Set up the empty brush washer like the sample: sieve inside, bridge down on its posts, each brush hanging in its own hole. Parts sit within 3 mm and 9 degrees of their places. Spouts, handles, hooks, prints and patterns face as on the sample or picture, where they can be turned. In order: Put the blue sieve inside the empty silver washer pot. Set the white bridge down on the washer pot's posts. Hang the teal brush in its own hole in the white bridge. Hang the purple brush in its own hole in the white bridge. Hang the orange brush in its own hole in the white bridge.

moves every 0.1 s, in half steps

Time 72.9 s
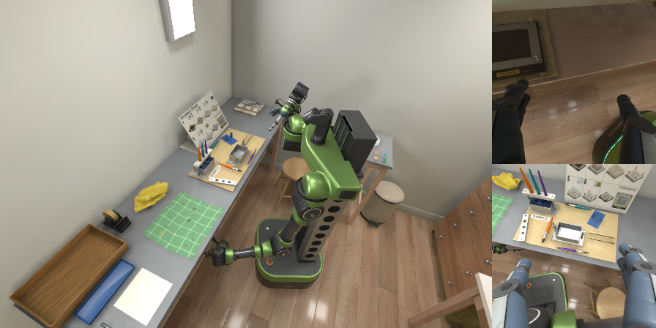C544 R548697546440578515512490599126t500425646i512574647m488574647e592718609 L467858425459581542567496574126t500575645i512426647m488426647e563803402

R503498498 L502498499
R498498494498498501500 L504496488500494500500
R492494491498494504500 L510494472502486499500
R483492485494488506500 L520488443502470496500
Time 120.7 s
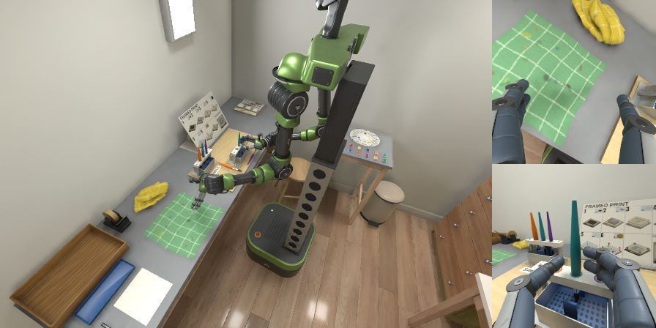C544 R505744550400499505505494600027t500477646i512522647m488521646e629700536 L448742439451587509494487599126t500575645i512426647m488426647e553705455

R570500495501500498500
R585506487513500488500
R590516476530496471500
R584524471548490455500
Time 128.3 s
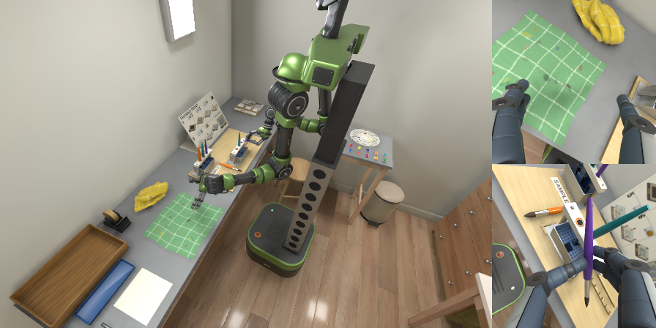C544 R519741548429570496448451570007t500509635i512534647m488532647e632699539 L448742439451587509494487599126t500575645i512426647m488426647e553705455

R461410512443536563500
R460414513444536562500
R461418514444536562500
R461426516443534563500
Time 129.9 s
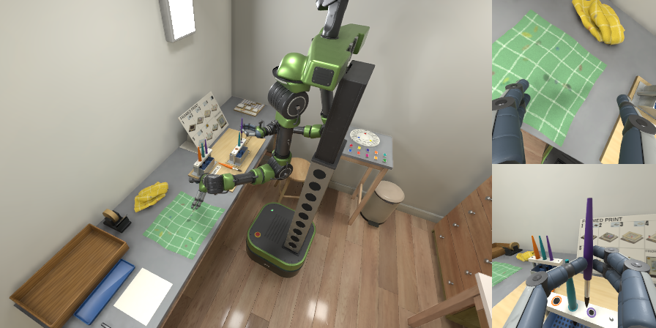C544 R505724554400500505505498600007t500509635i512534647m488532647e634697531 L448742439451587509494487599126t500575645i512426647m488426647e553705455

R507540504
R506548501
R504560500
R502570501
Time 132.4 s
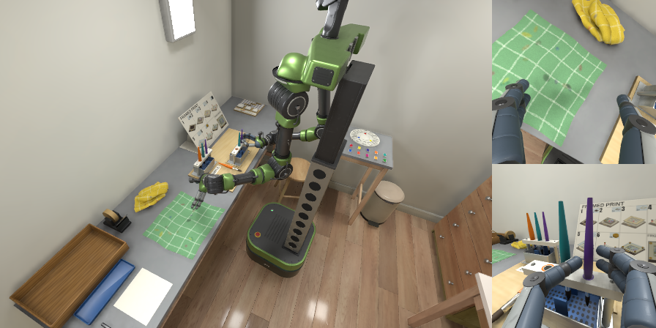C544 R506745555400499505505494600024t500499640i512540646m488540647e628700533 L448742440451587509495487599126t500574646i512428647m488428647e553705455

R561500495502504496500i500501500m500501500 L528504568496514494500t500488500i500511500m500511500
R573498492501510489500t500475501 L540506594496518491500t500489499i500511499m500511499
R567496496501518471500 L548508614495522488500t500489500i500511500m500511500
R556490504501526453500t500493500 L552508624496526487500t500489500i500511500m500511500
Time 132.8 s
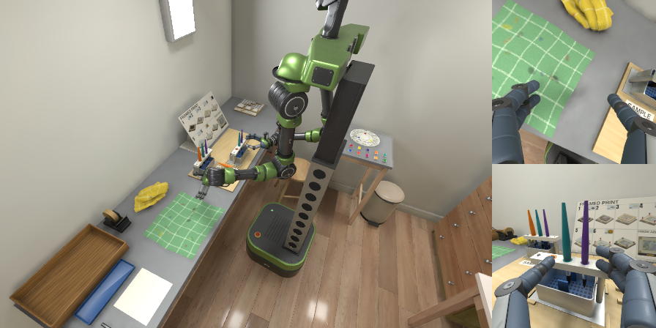C544 R516745554401505510509494599063t500460646i512541647m488540647e635696526 L453744453456589511503489599098t500559645i512443647m488443647e558704456

R540486518501526440500 L554510628496528487500t500488500i500512500m500512500
R529480535499526430500 L555510631497528487500t500488500i500512500m500512500
R522478549498524428500 L555510631497526487500t500489500i500512500m500512500
R519478556498522425500 L556510629498526490500t500488500i500512500m500512500
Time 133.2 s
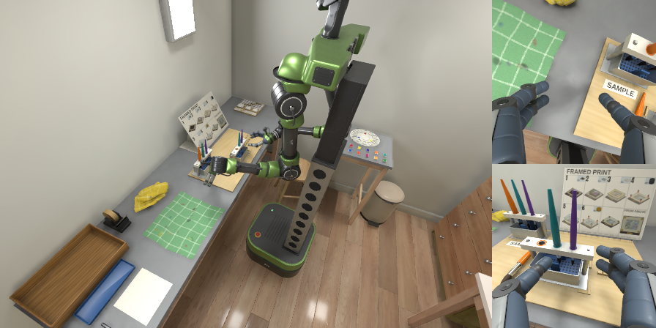C544 R521743558411539522519488598066t500458646i512541646m488541647e645690523 L462745474465592514517491598071t500545646i512457647m488457647e564703453

R519480561497522422500 L560510629500526491500t500488500i500512500m500512500
R519480565497522422500 L564510626503526495500t500488500i500512500m500512500
R519482564498522425500 L569510625507524499500t500488500i500512500m500512500
R519484561498522429500 L574512620512524504500t500495499i500504499m500504499
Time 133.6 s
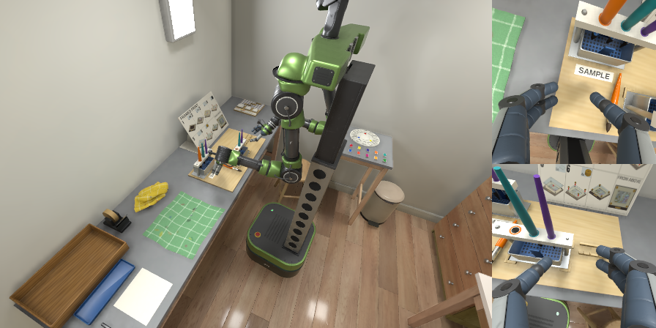C544 R524741567436572528522481596066t500458646i512541646m488541647e639694527 L471747495470594519530491595044t500531646i512470647m488470647e566703447

R514486547498518441500 L579512609518520509500t500484495i500512497m500512497
R512488533499514457500 L578510595523518512500t500497499i500502499m500502499
L568508570523514512500t500486496i500511498m500511498
R505496507 L549504545520510510500t500504503i500499502m500499502
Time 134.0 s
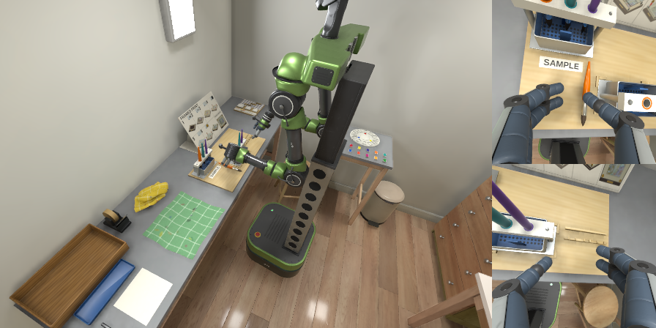C544 R527740574460586532524476594066t500458646i512541646m488541647e629699534 L483749511468590531540484590027t500522643i512477645m488477645e571701440

R504498502500502496500 L530502524t500494500i500505500m500505500
L516502513508502502500t500507503i500496502m500496502
R500500500
Lt500506501
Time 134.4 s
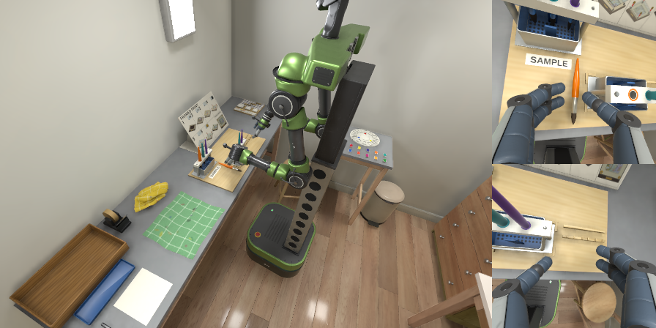C544 R527739574462587532524475594066t500458646i512541646m488541647e629700534 L487749514466587536543480588028t500523645i512478646m488478646e574700437

L502500501502500501500i500498500m500498500
hold
hold
hold
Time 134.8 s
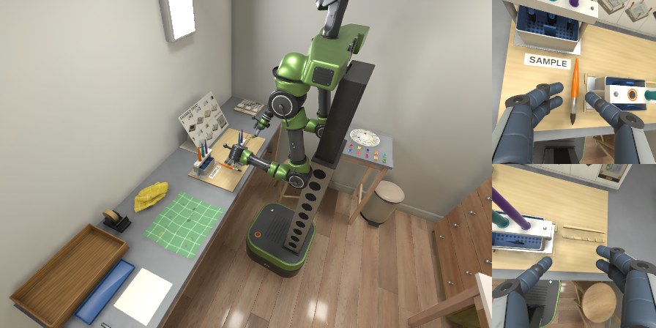C544 R527739574462587532524476594066t500458646i512541646m488541647e629700534 L487749515466587537543479588032t500525645i512476647m488476647e574700437

hold
hold
L494504504496502494500
L487510512490502484500
L475520523484502470500
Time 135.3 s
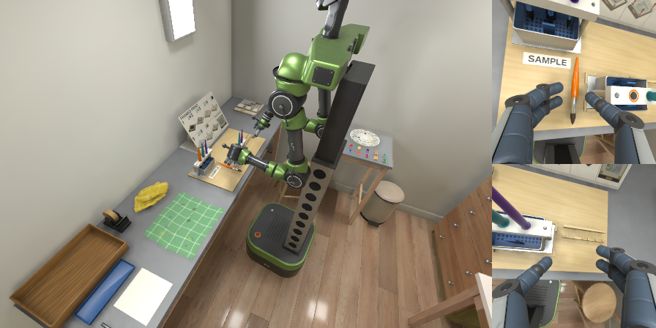C544 R527739574462587532524476594066t500458646i512541646m488541647e629700534 L486750516471589535543480588033t500525645i512476647m488476647e572701438

L465530534478502460500
L459540542472502450500
L460548545467504445500
L473560540467508450500
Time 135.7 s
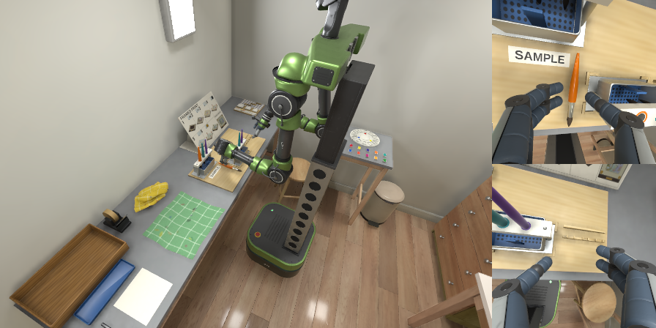C544 R527739574462587532524476594066t500458646i512541646m488541647e629700534 L481758522497598521539482590033t500525645i512476647m488476647e553705448

L488572532471512456500
L501570521480512470500
L504560509
L505546503
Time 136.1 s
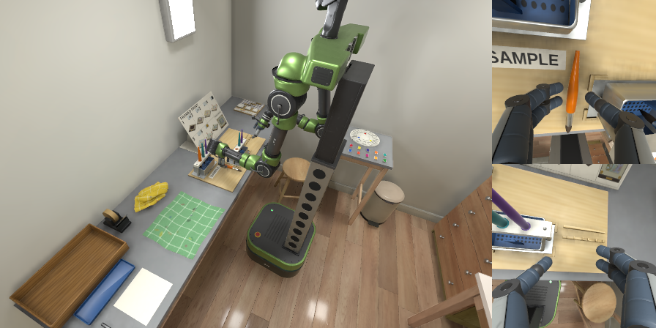C544 R527740574462587532524476594066t500458646i512541646m488541647e629700534 L480769525514599509541486590033t500525645i512476647m488476647e538704458

L505536498
L503522499
L501510498500500500500
hold
L500502500
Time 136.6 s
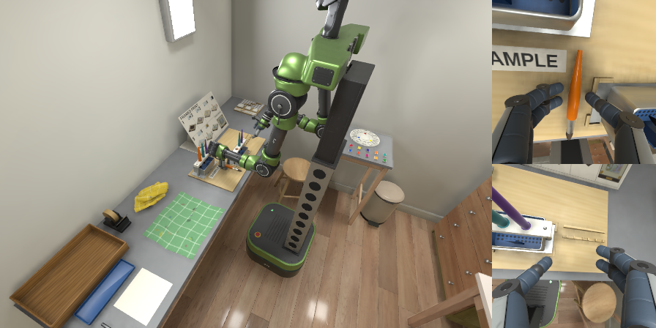C544 R527739574462587532524476594066t500458646i512541646m488541647e629700534 L481772525514599509541486590032t500525645i512477646m488476647e537704458

Li500499501
hold
Lt500496500i500502501m500504500
Lt500495500i500504501m500505500
hold
Lt500495500i500504500m500505500
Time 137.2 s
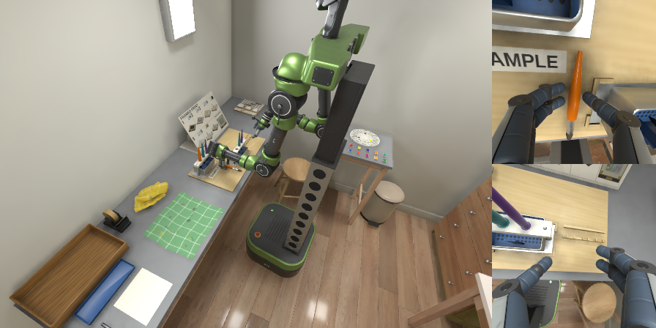C544 R527739574462587532524476594066t500458646i512541646m488541647e629700534 L480772525514599509541486590024t500521645i512480646m488480647e537704458

Lt500495500i500505500m500505500
Lt500495500m500505500
Lt500495500i500504500m500505500
Lt500498500i500504500m500502500
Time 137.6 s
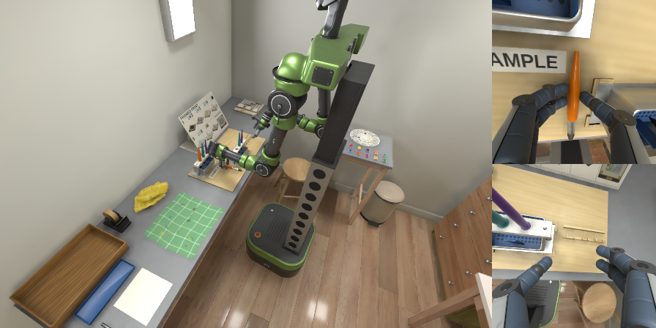C544 R527739574462587532524476594066t500458646i512541646m488541647e628700534 L480772525514599509541486590015t500516646i512484646m488484647e537704458

Lt500501500i500504501m500500499
Lt500498499i500499500m500502499
Lt500493497i500502499m500506498
Lt500487495i500505497m500509497
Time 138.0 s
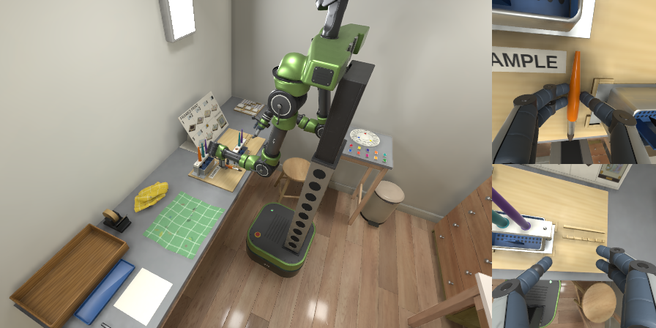C544 R527739574462587532524476594066t500458646i512541646m488541647e629700534 L480772525514599509541486590014t500516645i512485646m488485646e537704458

L503496499t500486494i500508497m500511496
L503480499t500487495
L501458498502500501500
L501428503505502507500
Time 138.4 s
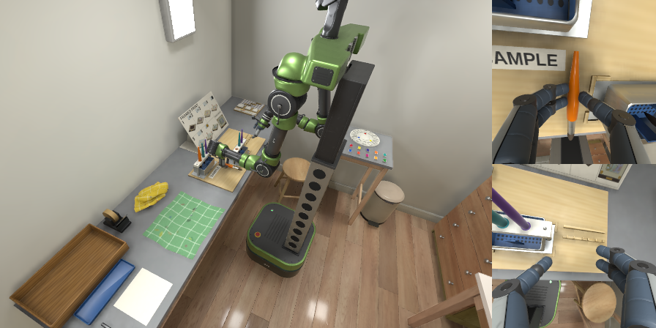C544 R527739574462587532524476594066t500458646i512541646m488541647e629700534 L480769525514599509541486590012t500514645i512485646m488485646e537704458

L501402507512502515500t500489496i500509497
L509382513525506530500
L516374517537510543500
L526376520545512554500
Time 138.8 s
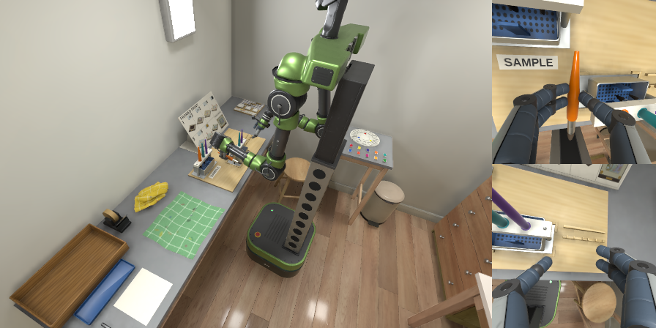C544 R527739574462587532524476594066t500458646i512541646m488541647e629700534 L481751528498597523547481586012t500515645i512485646m488485646e544705453

L533386519548514560500
L538396519549514563500
L538404519548512565500
L539410520548512565500
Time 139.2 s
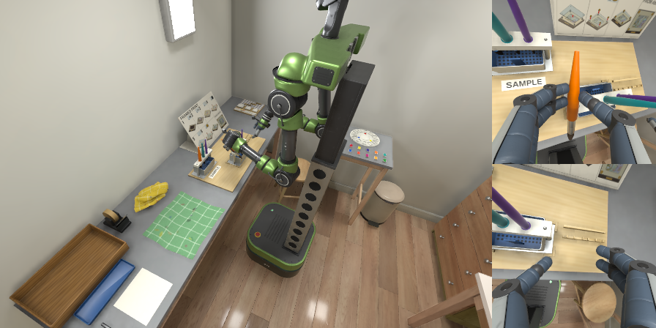C544 R527739574462587532524476594066t500458646i512541646m488541647e628700534 L486734532469582548561478576012t500515645i512485646m488485646e560704443

L539414520547512566500
L539420520549512567500
L541424521548512569500
L541432521546510568500
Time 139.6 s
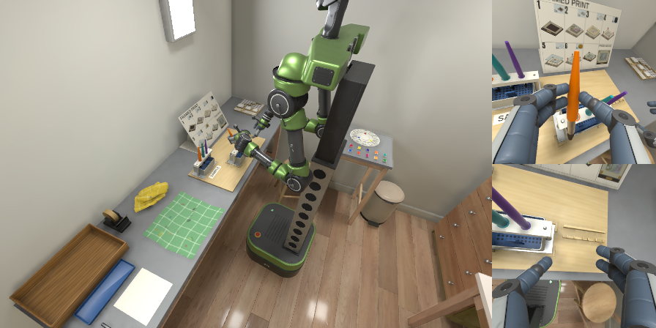C544 R527739574462587532524476594066t500458646i512541646m488541647e628700534 L492720536448551569573484566012t500515645i512485646m488485646e572699431

L541442521545508567500
L538470519542508564500
L533500514537508556500
L521524508526506542500
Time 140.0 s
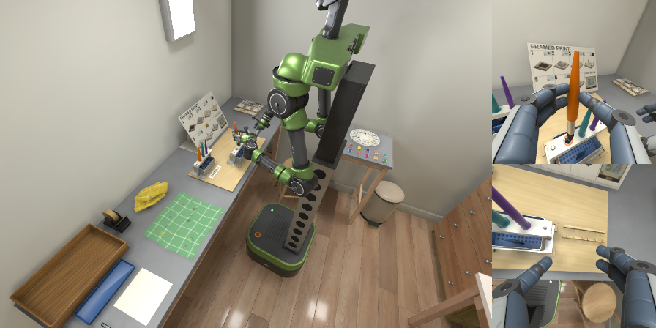C544 R527739574462587532524476594066t500458646i512541646m488541647e629700534 L498715539441515579580496560012t500515645i512485646m488485646e575696422

L510532503
L504526502
L502516501
L502508501
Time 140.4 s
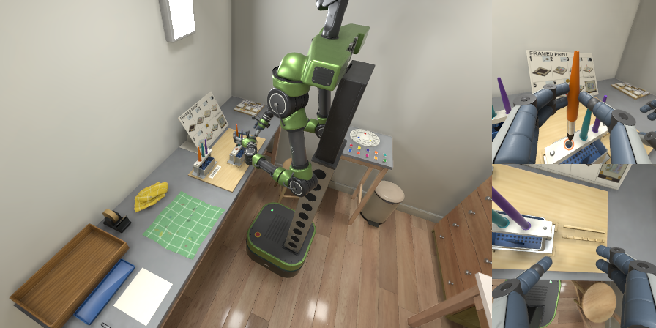C544 R527739574462587532524476594066t500458646i512541646m488541647e629700534 L498719540441507580580499560012t500515645i512485646m488485646e574696422

hold
hold
hold
L502512501496500503500
L504526502495500506500
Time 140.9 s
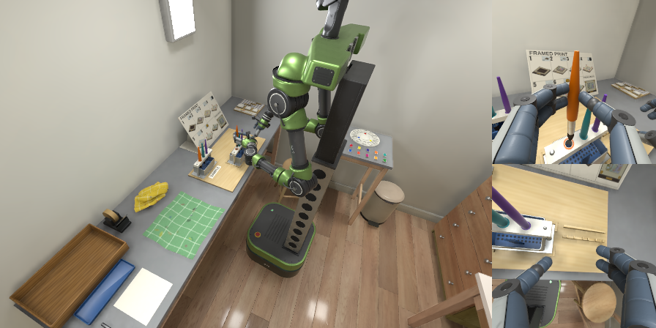C544 R527739574462587532524476594066t500458646i512541646m488541647e629700534 L498720540441507580580500560012t500515645i512485646m488485646e574696422

L504540502
L502548501496500503500
L502560501
L502568501
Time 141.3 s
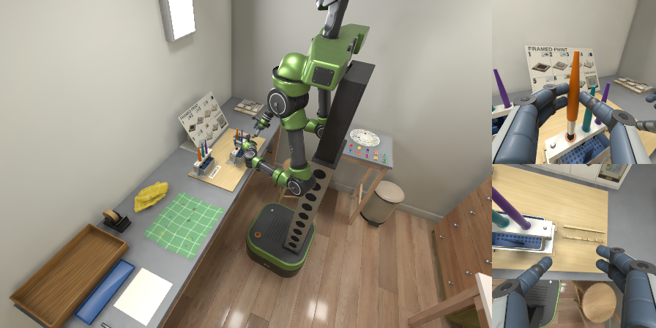C544 R527739574462587532524476594066t500458646i512541646m488541647e629700534 L499727540440508580580503560012t500515645i512485646m488485646e572697423

L503570499
L501564498
L501552498
L500536500
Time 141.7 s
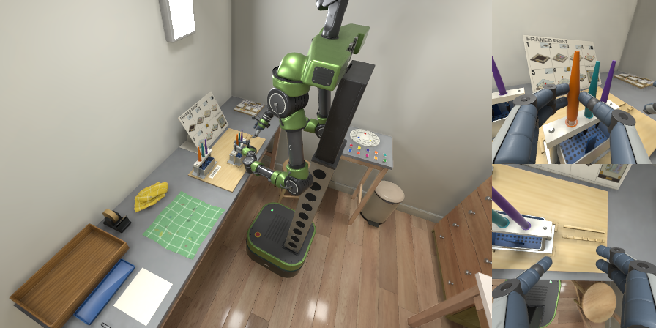C544 R527739574462587532524476594066t500458646i512541646m488541647e629700534 L499737540440508580580503560012t500515645i512485646m488485646e570698425

L500520500
hold
L501504498
hold
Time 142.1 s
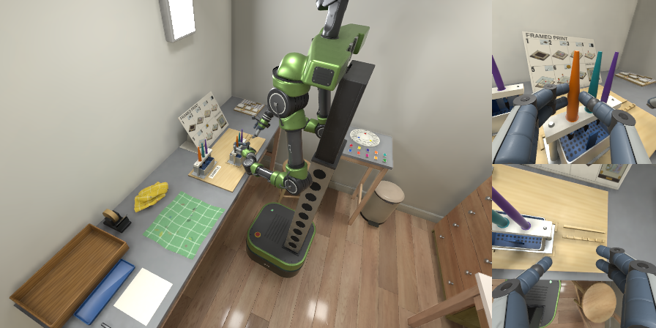C544 R527739574462587532524476594066t500458646i512541646m488541647e629700534 L499740540440508580580503560012t500515645i512485646m488485646e569699426

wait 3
Lt500494498i500505498m500505498
Lt500499500i500501500m500501500
Lt500502500i500498500m500498500
Lt500503500i500497500m500497500
Lt500504500i500496500m500496500
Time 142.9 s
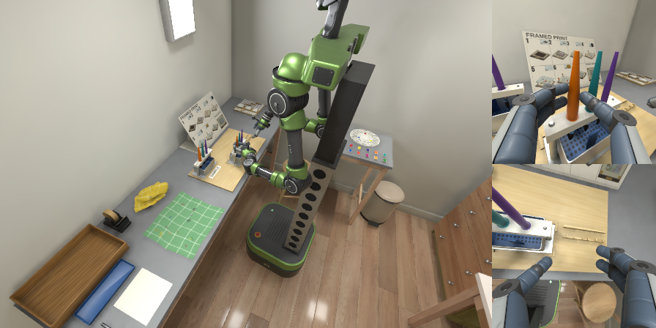C544 R527739574462587532524476594066t500458646i512541646m488541647e629700534 L499740540440508580580503560016t500517645i512484646m488483647e569698426

Lt500506500i500494500m500495500
hold
Lt500504500m500497500
hold
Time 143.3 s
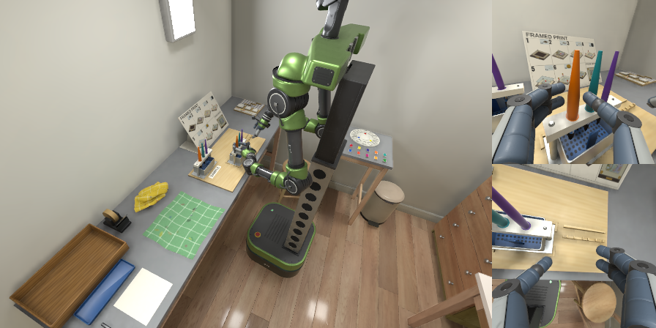C544 R527739574462587532524476594066t500458646i512541646m488541647e629700534 L499740540440508580580503560028t500523645i512478646m488478647e569698426

hold
L505498494
L514498485
L524496470
L532496458
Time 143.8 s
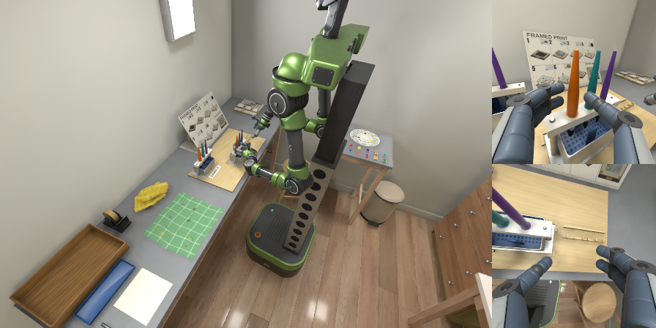C544 R527739574462587532524476594066t500458646i512541646m488541647e629700534 L500740538441508580580503559029t500523645i512478646m488478647e571698425

L541488445
L550480431
L555466427
L552452432
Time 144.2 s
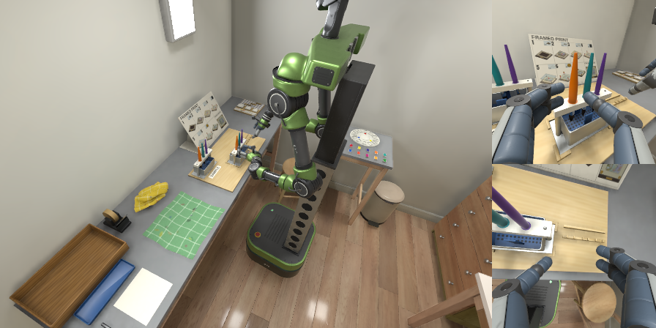C544 R527739574462587532524476594066t500458646i512541646m488541647e628700534 L508737528441508580580503559029t500523645i512478646m488478647e579692418

L541450445
L529458461
L518472478
L508484488
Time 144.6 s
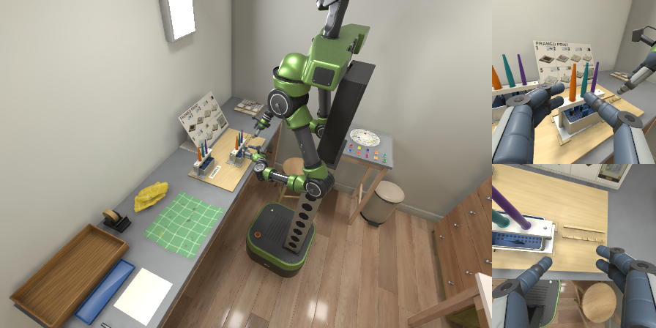C544 R527739574462587532524476594066t500458646i512541646m488541647e628700534 L513730521440508580580503560029t500523645i512478646m488478647e588686413

L504492496
hold
hold
hold
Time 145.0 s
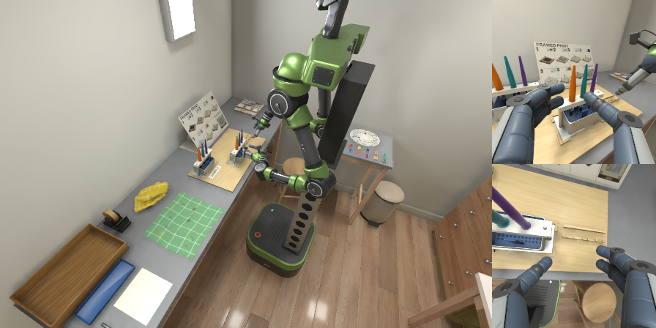C544 R527739574462587532524476594066t500458646i512541646m488541647e629700534 L514729520440508580580503560029t500523645i512478646m488478647e589685413

hold
hold
hold
hold
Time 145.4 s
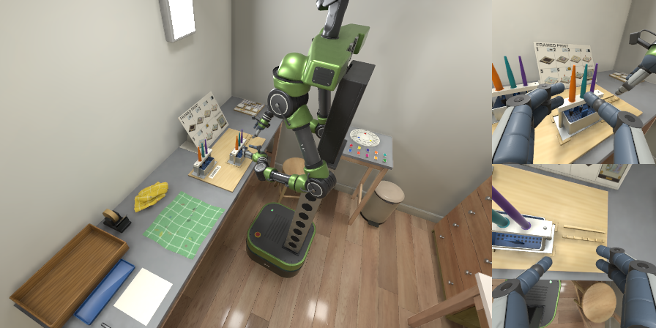C544 R527739574462587532524476594066t500458646i512541646m488541647e629700534 L514729520440508580580503560029t500523645i512478646m488478647e589685413

hold
hold
hold
hold
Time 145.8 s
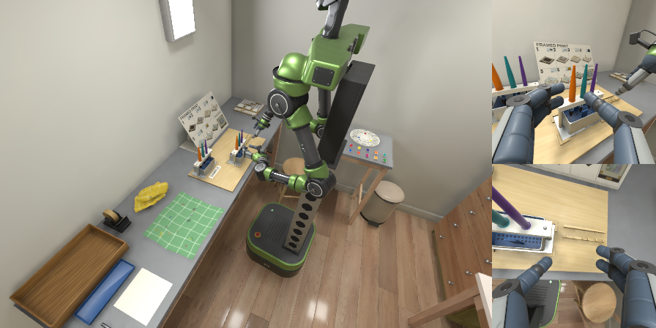C544 R527739574462587532524476594066t500458646i512541646m488541647e629700534 L514729520440508580580503560029t500523645i512478646m488478647e589685413

done
